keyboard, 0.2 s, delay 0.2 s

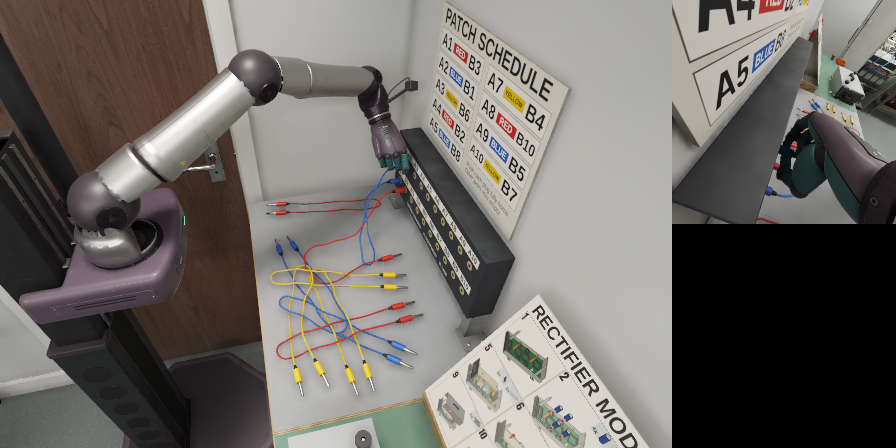R 164 642 881, 29 96 5, 19 0 -98, 0, tips 15 37 105, 18 58 108, 7 45 63, -10 43 56, -22 41 51. Base. Camera 836, -1 69 73, 100 1 0

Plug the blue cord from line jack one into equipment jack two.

> a5 f2 s2 l3
